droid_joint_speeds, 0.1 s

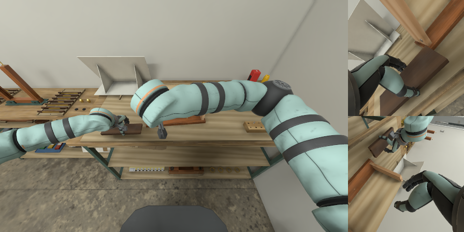R joints 92 25 -64 116 74 -120 54, 454 59 310, 73 -38 -57, 41 91 -8, 38, tips 13 14 104, 18 65 105, 4 65 105. L joints 53 68 -63 111 60 -71 86, 507 257 75, 0 0 -100, -100 1 0, 55, tips 13 -6 105, 18 -73 106, 3 -73 105. Torso joints 292. Base. Head 0 42. Camera 117 2 581, 69 0 -73, 0 -100 0

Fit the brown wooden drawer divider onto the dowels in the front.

[0.33, -0.35, -0.14, -0.30, -0.06, -0.27, -0.01, 0.52, 0.000, 0.000, 0.000, 0.000, 0.000, 0.000, 0.000, 0.000, 0.000, 0.00, 0.00, 0.00, 0.00, 0.00, -0.01, 0.00, 0.50, 0.000, 0.000, 0.000, 0.000, 0.000, 0.000, 0.000, 0.000, 0.000, 0.000, 0.000, 0.000, 0.00, 0.00, 0.00]
